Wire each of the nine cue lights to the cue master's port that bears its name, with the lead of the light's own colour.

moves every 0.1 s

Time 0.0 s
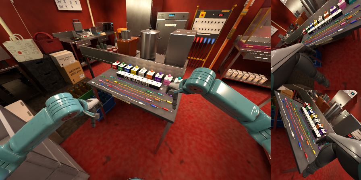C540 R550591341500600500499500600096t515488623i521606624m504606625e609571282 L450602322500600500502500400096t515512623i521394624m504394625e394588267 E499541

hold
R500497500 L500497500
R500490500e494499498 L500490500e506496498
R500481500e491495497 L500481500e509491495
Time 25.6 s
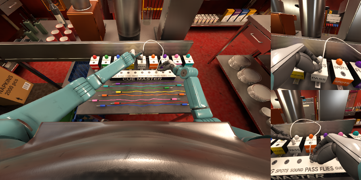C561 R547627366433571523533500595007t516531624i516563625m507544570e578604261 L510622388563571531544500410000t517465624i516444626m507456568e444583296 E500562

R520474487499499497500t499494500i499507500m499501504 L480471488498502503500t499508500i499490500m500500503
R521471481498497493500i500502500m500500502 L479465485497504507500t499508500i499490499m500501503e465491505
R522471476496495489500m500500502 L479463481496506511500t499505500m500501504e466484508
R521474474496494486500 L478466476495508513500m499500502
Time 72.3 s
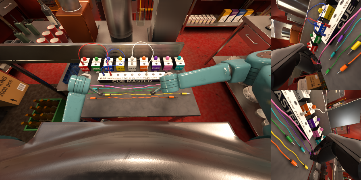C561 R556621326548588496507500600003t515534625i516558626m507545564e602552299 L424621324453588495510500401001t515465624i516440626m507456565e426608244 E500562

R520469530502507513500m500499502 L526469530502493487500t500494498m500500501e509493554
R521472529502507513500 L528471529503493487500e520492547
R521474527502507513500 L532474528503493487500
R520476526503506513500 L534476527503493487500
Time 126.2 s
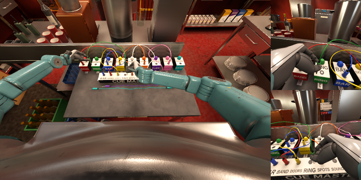C561 R487623359433571523533500595003t515534624i516559626m507544565e578580296 L414618381563571531544500410002t515465623i516440625m507456566e383567275 E500562

hold
hold
hold
R494502502504500500500 L506501502504500497500
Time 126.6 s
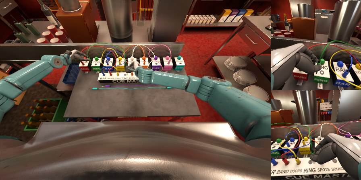C561 R487623359433571523533500595003t515534624i516559626m507544565e578580296 L414618381563571531544500410002t515465623i516440625m507456566e383567275 E500562

R488504504507500499500 L513503504508501495500
R488505503507500499500 L513506504508501495500
R492506503505500500500 L508506503506500497500
R496507502503500500500 L504507501
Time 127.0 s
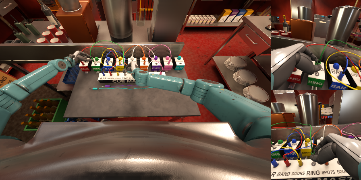C561 R483625361434569530532491594003t515534624i516559626m507544565e573583295 L419620383568563538543507410002t515465623i516440625m507456566e386571275 E500562

R499508500 L501508500501499499500
R500510500 L500510500
R500510500 L500510500500500500500
R501507500t500506499i501492498 L500506500
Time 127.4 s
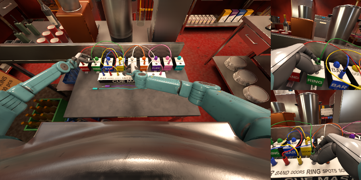C561 R483629362434569530532490594003t515534624i516559626m507544565e571585294 L419623383568562539544507411002t515465623i516440625m507456566e388574275 E500562

Rt500507498i501491497m500500499
Rt501509498i502490497 Lt499497500i501505499
Rt501510497i502489496m500500498 Lt499496499i501506498m500500499
Rt501511497i502488496 Lt499494499i501507498m500499498
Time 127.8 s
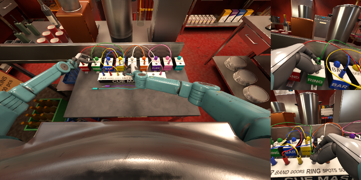C561 R483629362434568530532489594002t516534624i516558626m507545565e571585294 L419624383568562539544507411002t515465624i516441625m507456566e388574275 E500562

Rt501512497 Lt499492498i501507497
Rt500510497i501489496 Lt500496499i501503499
Rt500504498i501496498m500500502 Lt500501500i500499500m500501501
Rt500497500i500504500m500499508
